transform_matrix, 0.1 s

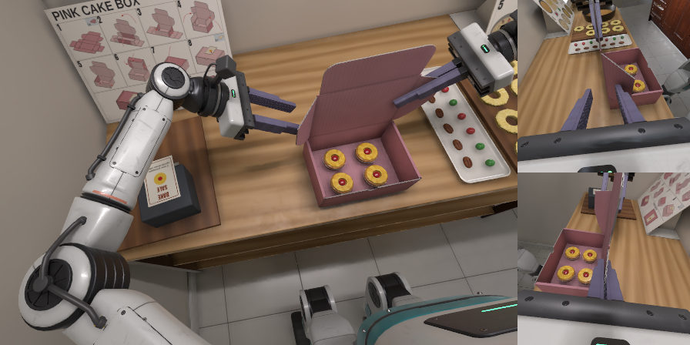R 524 -82 162, 0 82 -57, 100 1 0, 1. L 527 156 166, 0 -82 -57, -100 0 0, 48. Base. Camera 209 248 627, 41 0 -91, -17 -98 -8
right matrix: -0.005 1.000 -0.004 0.524 0.574 0.006 0.819 -0.082 0.819 0.002 -0.574 0.162; gripper: 0.001
left matrix: 0.001 -1.000 -0.001 0.527 -0.575 0.000 -0.818 0.156 0.818 0.002 -0.575 0.166; gripper: 0.048
base: 0.000 0.000 0.000

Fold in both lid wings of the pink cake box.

right matrix: -0.003 1.000 0.003 0.525 0.575 -0.001 0.818 -0.082 0.818 0.004 -0.575 0.162; gripper: 0.000
left matrix: 0.002 -1.000 -0.005 0.518 -0.572 0.003 -0.820 0.134 0.820 0.005 -0.572 0.166
